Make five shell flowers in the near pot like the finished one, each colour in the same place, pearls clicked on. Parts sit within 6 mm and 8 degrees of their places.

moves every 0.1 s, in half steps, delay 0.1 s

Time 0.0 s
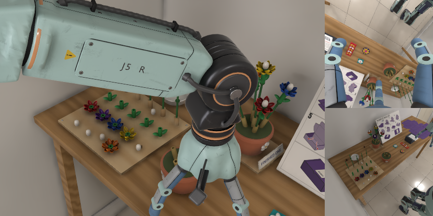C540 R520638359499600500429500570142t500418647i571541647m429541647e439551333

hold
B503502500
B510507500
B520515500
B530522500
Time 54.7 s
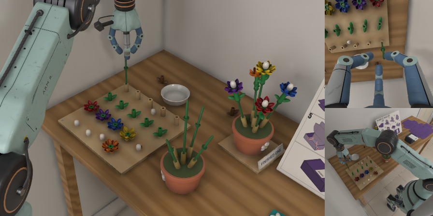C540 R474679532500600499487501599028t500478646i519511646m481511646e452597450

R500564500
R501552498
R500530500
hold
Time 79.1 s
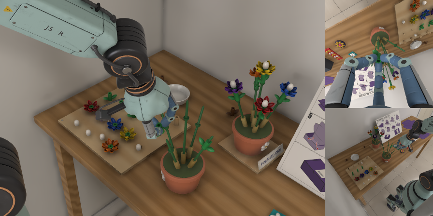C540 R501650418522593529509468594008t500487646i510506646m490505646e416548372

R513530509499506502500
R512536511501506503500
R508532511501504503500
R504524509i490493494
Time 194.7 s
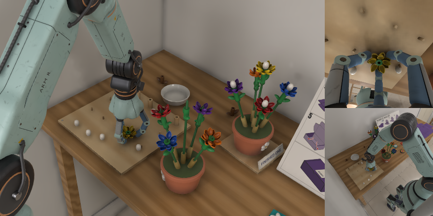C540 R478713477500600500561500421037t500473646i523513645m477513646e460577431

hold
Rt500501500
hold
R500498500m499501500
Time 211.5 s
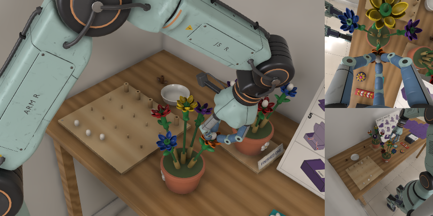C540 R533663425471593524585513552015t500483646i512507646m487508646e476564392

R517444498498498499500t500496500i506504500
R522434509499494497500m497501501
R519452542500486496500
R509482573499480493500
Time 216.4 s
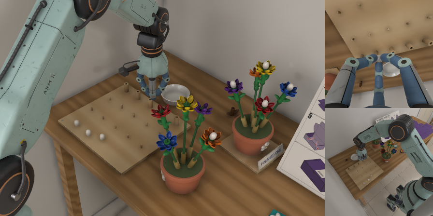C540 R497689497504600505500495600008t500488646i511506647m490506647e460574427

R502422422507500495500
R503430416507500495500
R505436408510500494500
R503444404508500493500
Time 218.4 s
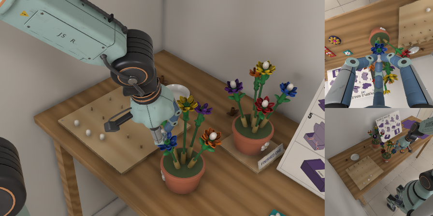C540 R503655419521593530496470595008t500488646i511506647m490506647e421547375

R506524510
R504526509
R503520506
R503514504
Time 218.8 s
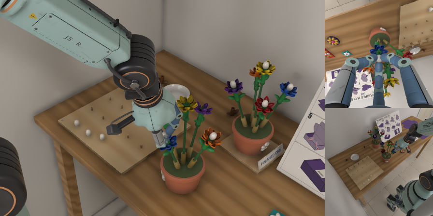C540 R504659420521593530496470595008t500488646i511506647m490506647e425547376

R503512504
R503512504
R503510504
R501506503
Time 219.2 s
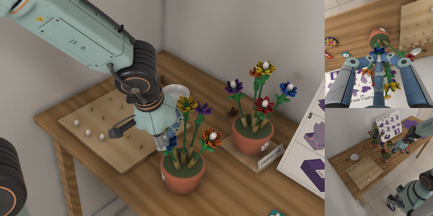C540 R504662421521593530496470595008t500488646i511506647m490506647e428547377

hold
hold
hold
R504510502t500509496i488494493m511493494
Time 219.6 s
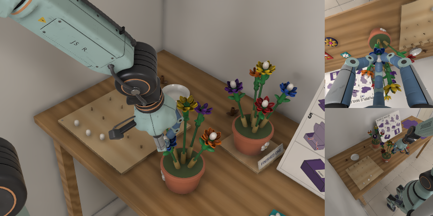C540 R504663421521593530496470595008t500488646i511506647m490506647e429547378

R506520505t500513494i483491490m515490491
R507526508i483491490m516490490
R508530511
R506530510m517491490
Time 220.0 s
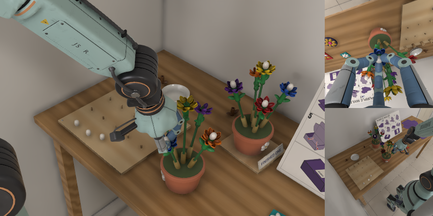C540 R505664422522593531496469595007t500489646i510506646m490505646e431548379

hold
hold
R506526510
R503512506
R499498502
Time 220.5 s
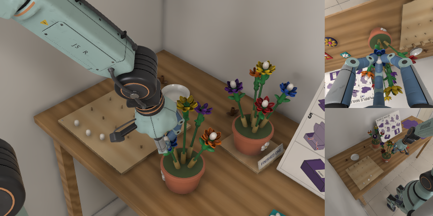C540 R505664422522593531496469595007t500489646i510507645m490506645e431548379

R498490499
R496486495
R497488496t500513493
hold
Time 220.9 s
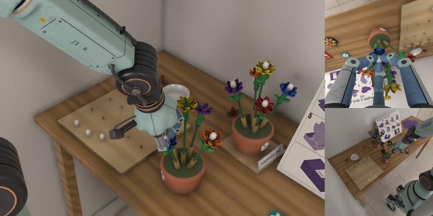C540 R504662421521593530496470595007t500489647i510507646m490506646e428547377

hold
R500500500
hold
hold
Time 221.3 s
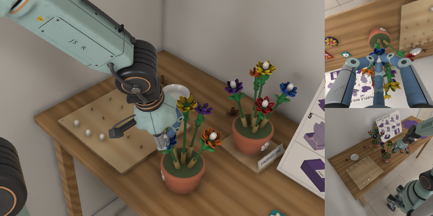C540 R505661421521593530496470595007t500489646i510507646m490506646e428547377

R500502500
R501508503
R503514504t500510495i487492493m513493493
R503510504t500503499i496497498m505497498
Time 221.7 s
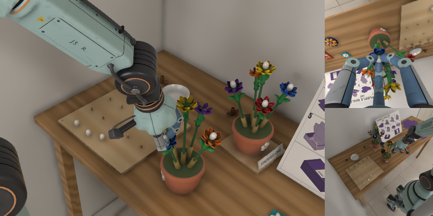C540 R505663421521593530496470595008t500489646i510507646m490506646e428547378

Rt500499500i501501500m499500500
Rt500497500i503502500m497502500
Rt500496499i503502499m496502499
hold
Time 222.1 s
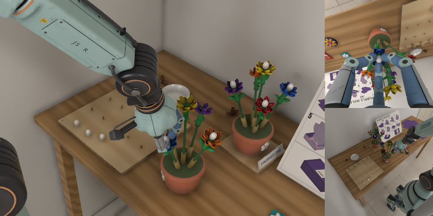C540 R505663422521593530496470595013t500486646i513508646m487507646e430548378

Rt500497500i502501500
Ri502501501m498502501
Rt500498501i502501501
Ri503502501
Rt500497501m498501501
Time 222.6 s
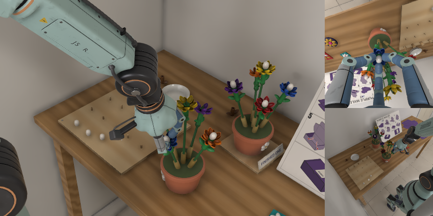C540 R505663422521593530496470595016t500484646i514508646m486508646e430548378

hold
Ri502502501
Rt500495501i504503501m496502501
R499492497t500492502i507504502m493504502
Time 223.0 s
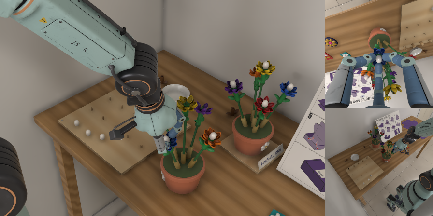C540 R505663422521593530496470595017t500484646i515509646m486508646e430548378

R495478493t500491502i508504502m493505502
R484474501i504502501m496503501
R469480516499502502500t500500499i499499499m500500499
R455498538495504504500t500503499m502499499
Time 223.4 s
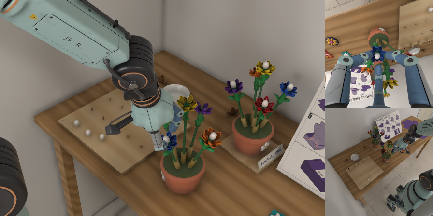C540 R502659422521593530497470595033t500475648i521512647m479512648e425547376

R447520558492506507500
R443536570491508509500i499499500
R444542572493510510500
R442546576492510511500
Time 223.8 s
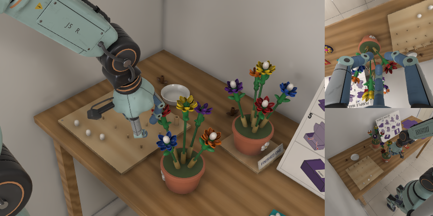C540 R489665436518596522504477597027t500478647i519511647m481511647e431547375

R445546575492510511500
R446548573492510511500
R447550571492510511500
R449552571490510511500
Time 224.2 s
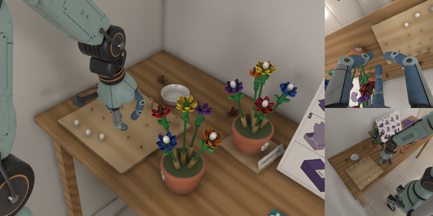C540 R477676452512598514513485598027t500478647i519511647m481511647e442550390

R450554569490510511500
R450560569492510511500
R454566566492510511500
R458570559492510511500
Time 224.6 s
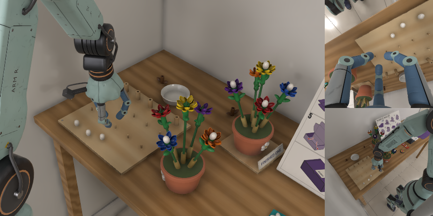C540 R466689467505600505521494598027t500478647i519511647m481511647e447558410

R464574551493510510500
R473568538495506506500
R484556521498502504500
R494536508501502503500
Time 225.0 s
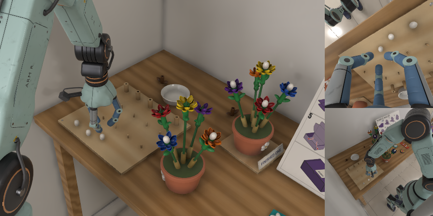C540 R460703475501600500525500597027t500478647i519511647m481511647e449568426

hold
hold
hold
hold
R500518500
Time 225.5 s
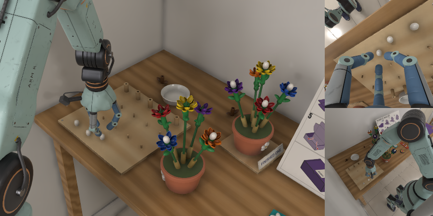C540 R460705475500600500526500597027t500478647i519511647m481511647e450569427

R499536502t500505500i496498500m504497500
R499536502
R499524502t500505500i496497500m505497500
R500512500t500505500i495497500m505498500
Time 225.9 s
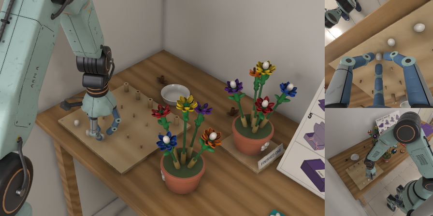C540 R460711475500600500526500597021t500482647i516509647m484509647e451573430

Rt500505500m505498500
Rt500505500i495497500m505497500
Rt500505500i495497500m505497500
Rt500503498i496498497m504497497
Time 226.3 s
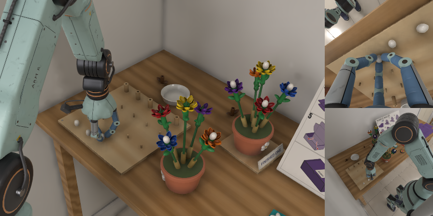C540 R460712475500600500526500597011t500487647i512507647m488507647e451574431

Rt500505497i492496495m508496495
hold
Rt500505497i493496496m507496496
R502496501
